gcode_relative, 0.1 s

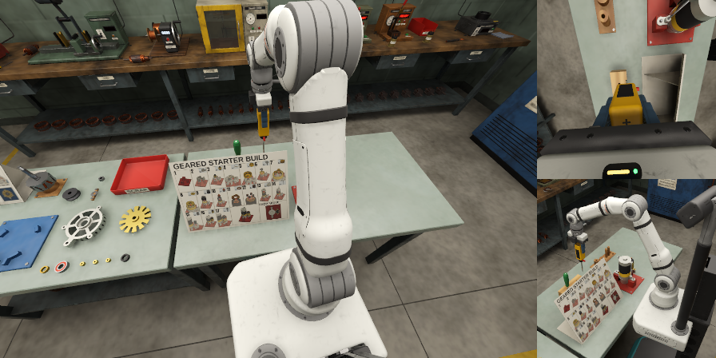R 609 -13 316, -1 -2 -100, -99 11 1, 42. Base. Head -15 53. Camera -4 131 782, 58 -16 -80, -26 -97 0

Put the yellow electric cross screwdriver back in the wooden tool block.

G91 G1 X8.2 Y7.4 Z-10.2 A0.1 B-0.1 C-0.2 S31.9
